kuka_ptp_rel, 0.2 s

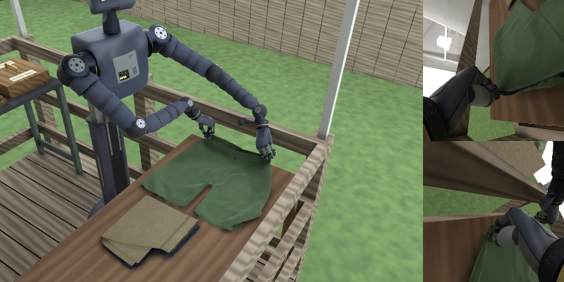R joints 46 -14 -95 77 17 -63 46, 349 269 87, 7 -5 -100, 58 81 0, 0, tips 16 42 124, 21 52 126, 5 48 126, -12 47 122, -28 49 109. L joints 46 38 -53 52 102 -38 -91, 679 308 87, 42 7 -91, -41 90 -12, 0, tips 15 -39 125, 21 -51 126, 5 -48 126, -12 -47 122, -28 -49 109. Torso joints 813. Base. Camera 1376 -970 1224, -51 63 -59, 77 63 2

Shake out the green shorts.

R: PTP_REL {A1 -0.04, A2 -0.16, A3 -0.23, A4 0.08, A5 -0.44, A6 -0.44, A7 0.13}
L: PTP_REL {A1 0.00, A2 -0.03, A3 0.03, A4 -0.09, A5 0.04, A6 -0.03, A7 -0.09}
